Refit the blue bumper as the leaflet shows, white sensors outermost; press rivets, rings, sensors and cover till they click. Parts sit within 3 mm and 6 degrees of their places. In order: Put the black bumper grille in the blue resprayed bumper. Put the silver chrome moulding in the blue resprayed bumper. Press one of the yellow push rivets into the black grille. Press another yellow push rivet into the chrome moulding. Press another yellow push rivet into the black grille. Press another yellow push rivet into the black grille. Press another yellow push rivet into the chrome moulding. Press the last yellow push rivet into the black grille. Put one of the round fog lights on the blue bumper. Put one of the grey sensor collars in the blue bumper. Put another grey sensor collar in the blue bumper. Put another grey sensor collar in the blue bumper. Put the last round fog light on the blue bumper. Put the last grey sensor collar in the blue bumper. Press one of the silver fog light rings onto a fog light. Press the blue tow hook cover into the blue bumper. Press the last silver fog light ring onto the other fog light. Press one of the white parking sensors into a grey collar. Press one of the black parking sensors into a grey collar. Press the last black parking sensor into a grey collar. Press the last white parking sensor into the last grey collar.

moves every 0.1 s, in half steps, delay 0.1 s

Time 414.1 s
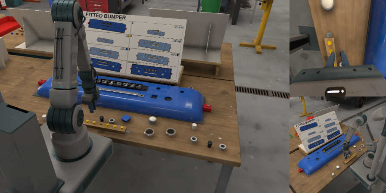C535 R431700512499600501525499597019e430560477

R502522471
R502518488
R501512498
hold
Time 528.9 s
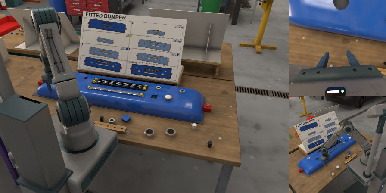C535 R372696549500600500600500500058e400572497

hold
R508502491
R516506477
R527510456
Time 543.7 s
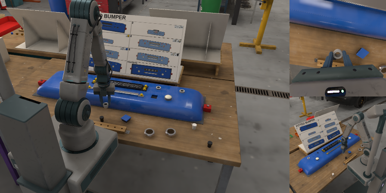C535 R445699528498600500600502501030e443562489

R449474595
R446478596501500503500
R446480596
R448482597501500503500
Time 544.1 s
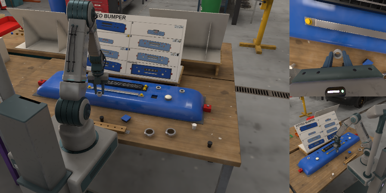C535 R434694548496600500600504501030e438565495

R446486596500500504500
R446488596
R446490596502500504500
R446492596502500504500
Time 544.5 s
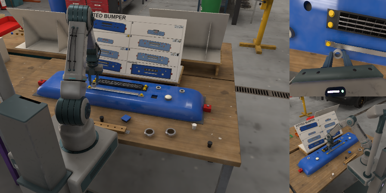C535 R423691569494600499600506500030e434572504

R445494598
R448498597501500503500
R448502592501500503500
R453508584
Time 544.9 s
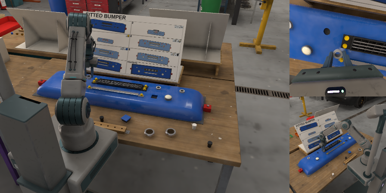C535 R412690589491600500600509500030e429583515

R459512573501500503500
R471520555
R479524537
R490522517502500501500
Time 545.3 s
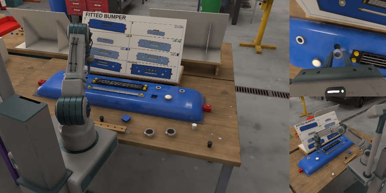C535 R404693603490599499599510500030e425597524

R497516505
R502508501
hold
hold
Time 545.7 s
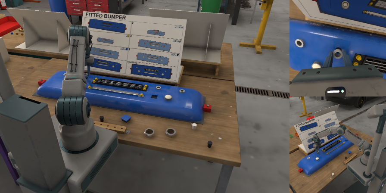C535 R403696604489599500599511500030e424601526

R500500500
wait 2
R500502500
R500506500
R500510500
R500512500
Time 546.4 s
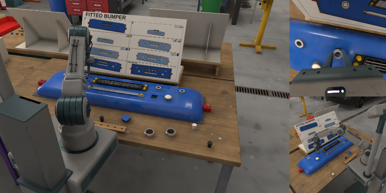C535 R403697604489599500599511500030e424601526

R502512501
R503508499
R505504498
R503504499501500494500
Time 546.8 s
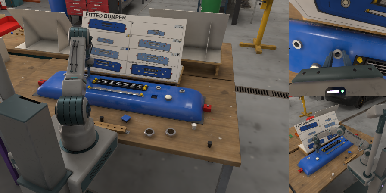C535 R403699605490599500599510500030e424602527

R500506500501500487500
R500508500500500484500
R498510499500500488500
R498508499
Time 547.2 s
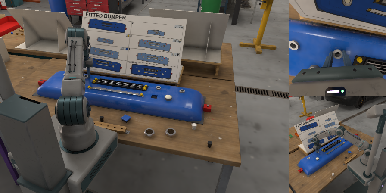C535 R403700604497600500600503500030e420603527

R500508500501500498500
R500506500
hold
R500502500
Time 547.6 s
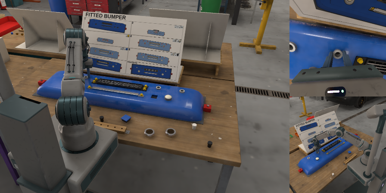C535 R403702604499600501600501500030e418604527

hold
R500502500500500500540
R500502500500500500540
R500502500500500500534
hold
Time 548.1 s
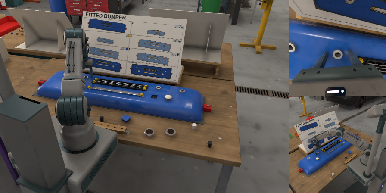C535 R403702604499600500600501500070e418604527

hold
R501490498
R502478497
R512466486
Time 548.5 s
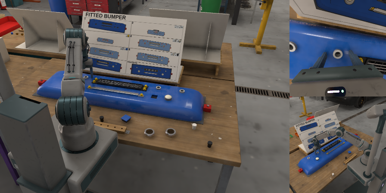C535 R403701604499600500600501500072e418604527

R528460470
R547464449
R563472430
R572484421
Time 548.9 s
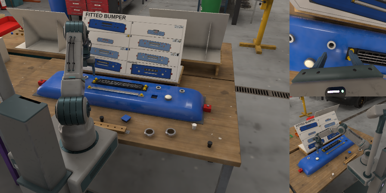C535 R410694596499600501600501500072e422594522

R574490418
R574496418
R574500418
R574504418
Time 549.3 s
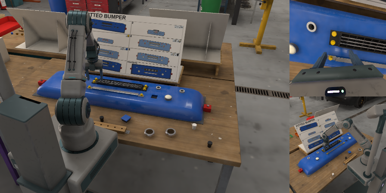C535 R425692579499600501600501500072e430579512

R575506416
R575506416
R576506419
R576508419
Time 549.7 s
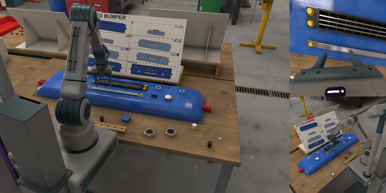C535 R441693562499600501600501501072e438571503

R574510418
R572512417
R574512418
R574512418
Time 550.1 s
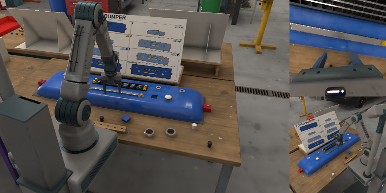C535 R456696544499600501600501501072e446566495

R574512418
R574514418
R573514420
R573516420
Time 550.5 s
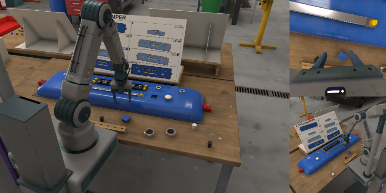C535 R472699527500600501600500501072e455564487

R574516418
R574516418
R574516418
R571516419
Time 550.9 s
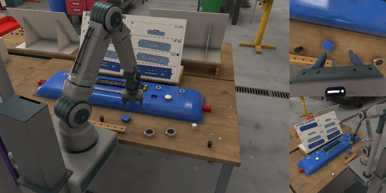C535 R487702510500600501600500501072e465564480

R570516420
R566514427498500499500
R559514437
R546512450
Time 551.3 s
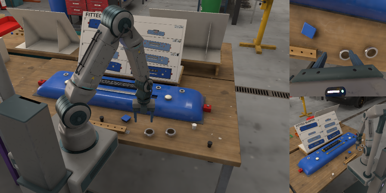C535 R502705494500600501600500501072e476565472

R536512461
R520512477
R508514491
hold
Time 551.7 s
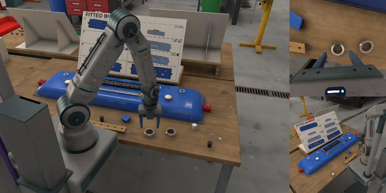C535 R508708487500600500600500501072e482567467

R500504500
hold
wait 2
R500510500
R499520502
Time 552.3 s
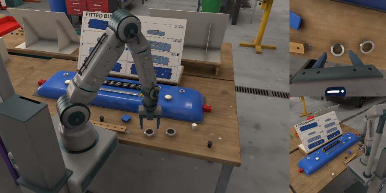C535 R508709487500600500600500501072e483568468

R499536502
R500544500
R500538500
R500524500
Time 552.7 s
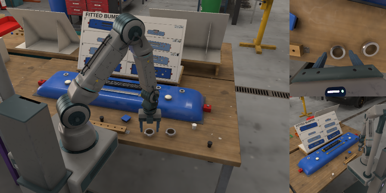C535 R508715487500600500600500501072e487573471

R500512500
R500504500
hold
hold
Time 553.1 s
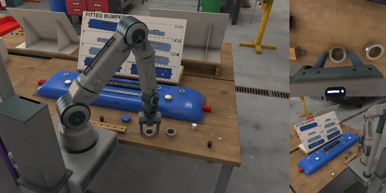C535 R508719487500600500600500501072e489576473

R500500500500500500460
R500500500500500500460
R500500500500500500460
R500500500500500500490
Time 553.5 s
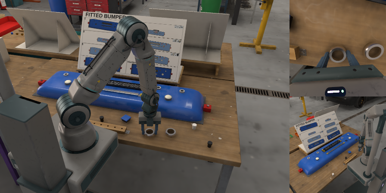C535 R508719487500600500600500501057e489576473

R500500500500500500490
R500500500500500500490
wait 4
R497488501
R493476505
R476468518
R453464535
R431466553499500502500
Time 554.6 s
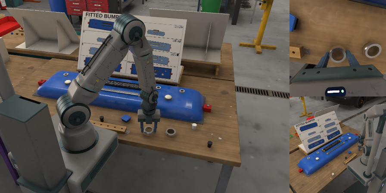C535 R506715489500600501600500501057e486572473

R418468564
R412472567501500503500
R410472566
R410474566
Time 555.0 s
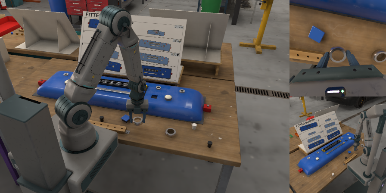C535 R490708501499600500600501500057e472566479

R412478567
R412480567501498503500
R411480569
R411480569
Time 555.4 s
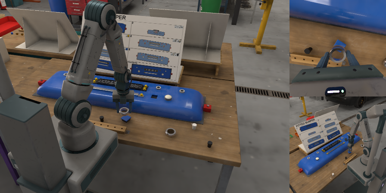C535 R471703515499600500600501501057e458563485

R411480569499500502500
R411482569
R411482569501500503500
R409484568
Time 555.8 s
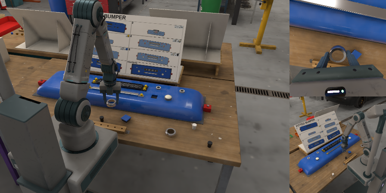C535 R452699530498600500600502501057e446563490

R409484568
R411484569
R411486569501500503500
R412486567
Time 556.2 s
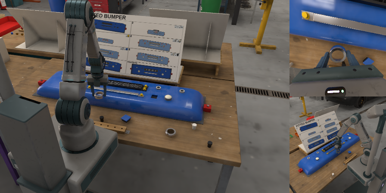C535 R433696544497600500600503501057e435565495

R412488567
R411488569
R410490571
R410490571501500503500
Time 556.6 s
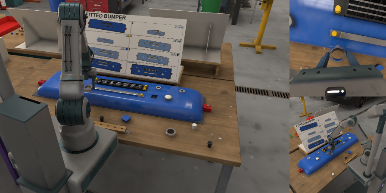C535 R417693557496600500600504501057e426569501

R409492568
R410494566
R412496567
R419500562501500503500
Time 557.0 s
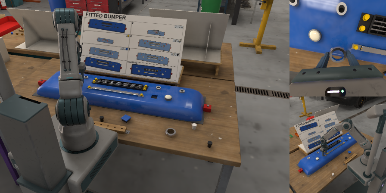C535 R395691573495600500600505501057e417577508

R431504553
R447510541
R463518529
R480520514
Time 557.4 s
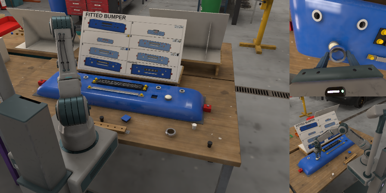C535 R381692584494600500600506501057e410587515

R494516506
R502508501
hold
hold
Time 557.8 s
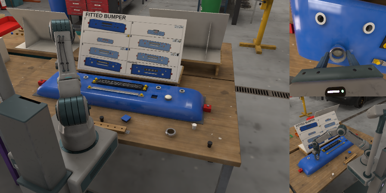C535 R378695587493600500600507501057e408590517

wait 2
R500502500
R500508500
R500510500
R500512500498500499500
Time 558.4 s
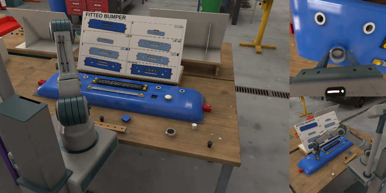C535 R378696587493600500600507501057e408591517

R500510500
R496506500
R496502500
R498504499501500494500
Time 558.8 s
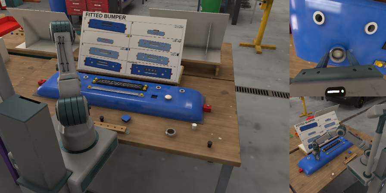C535 R378698587494600499600506501057e407592518

R500508500500500491500
R500510500500500491500
R502510501
R503510499
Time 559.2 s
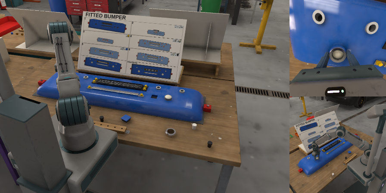C535 R377699587499600499600501501057e404593518

R501510498
R500512500
R500514500
R500518500
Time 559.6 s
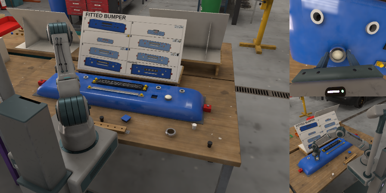C535 R378701587499600500600501500057e404594518

R500524500
R500528500
R499502502
R500498500
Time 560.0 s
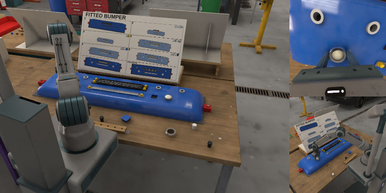C535 R377701587499600500600501501057e404595519

hold
hold
hold
hold
R502498501500502500513
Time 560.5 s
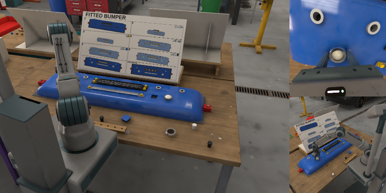C535 R377701587499600499600501501056e404594518

hold
R501500498
hold
R500498500
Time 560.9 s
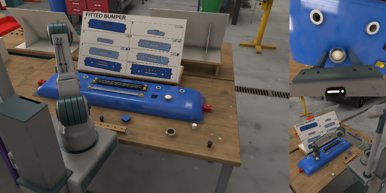C535 R378701587499600499600501500069e404594518

R500488500
R501476498
R512468491500502500500
R527466481500506500500
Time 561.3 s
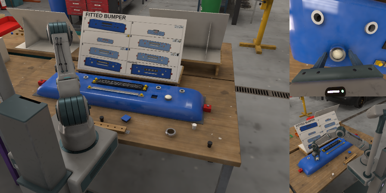C535 R378699587499600499600501500069e404593518

R550474464500510500500
R570484450500514500500
R585494440500516500500
R589498436500516500500
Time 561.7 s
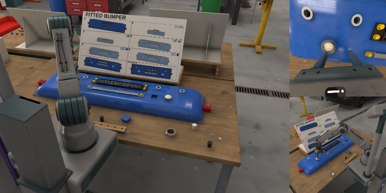C535 R387694580499600500600501493069e409584512

R593502433498516499500
R593504433498518499500
R590508434500518500500
R590508434500516500500
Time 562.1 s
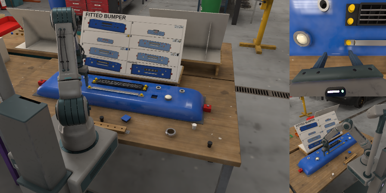C535 R406694566499600500598501481069e418574505

R592508435498516499500
R592510435498518499500
R589512436500518500500
R589512436500518500500
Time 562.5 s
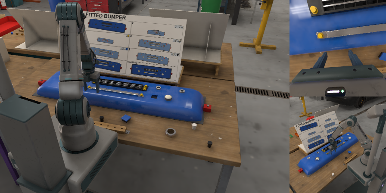C535 R422696554499600500596501471069e427568499

R590512434500516500500
R592512435500516500500
R590514434498518499500
R589516436499518497500
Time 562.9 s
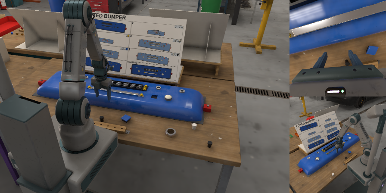C535 R444699538499600501591501458069e436564494

R589516436501516498500
R588516437500516500500
R581516442500516500500
R567516451498514499500
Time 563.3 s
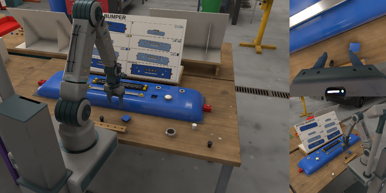C535 R462702525500600501585501447069e447564491

R552516461498510499500
R539516472500508500500
R522516485
R507516495
